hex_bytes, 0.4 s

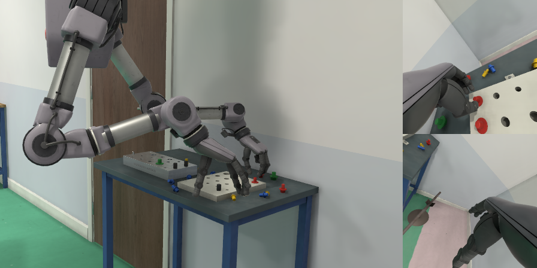R 55 342 1076, 5 98 -18, 96 1 28, 96, tips 15 -12 123, 26 105 124, 5 106 125, -16 106 122, -40 102 103. L 215 443 1646, 4 100 -3, -84 5 54, 25, tips 15 -27 124, 22 -67 125, 5 -67 125, -11 -40 66, -27 -37 59. Base. Camera 500, 1 18 98, 100 -3 0

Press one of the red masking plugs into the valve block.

8008008008008008000008008008008008008008008008008008008008008008008027F7827800800800BE2800800800800800800800800800800800800800800800800800800
